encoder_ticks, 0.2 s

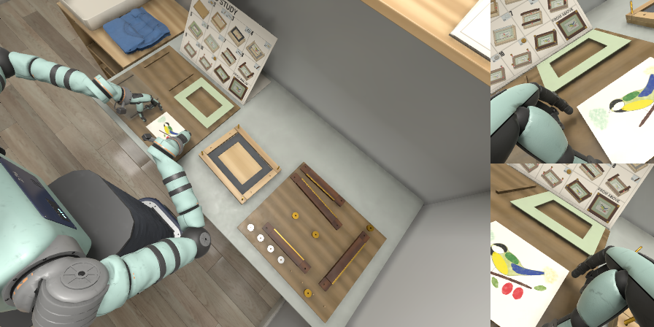R joints 45 23 -52 106 45 -93 103, 466 24 41, -3 31 -95, 100 2 -2, 45, tips 13 0 104, 13 79 105, 5 36 63. L joints 41 67 -56 118 52 -58 91, 466 196 41, -3 -31 -95, -100 2 2, 45, tips 13 0 104, 13 -78 105, 5 -36 62. Torso joints 248. Base. Camera 307 -380 871, 31 19 -93, 69 -72 8
2557,2306,1457,3254,2555,990,3218,45,13,0,104,13,79,105,5,36,63,2520,2808,1415,3393,2641,1393,3084,45,13,0,104,13,-78,105,5,-36,62,248,0,0,2048

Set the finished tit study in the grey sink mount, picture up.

2546,2306,1447,3241,2531,1018,3208,44,13,0,104,13,79,105,5,36,62,2505,2791,1412,3379,2614,1401,3084,44,13,0,104,13,-79,105,5,-36,62,248,0,0,2048
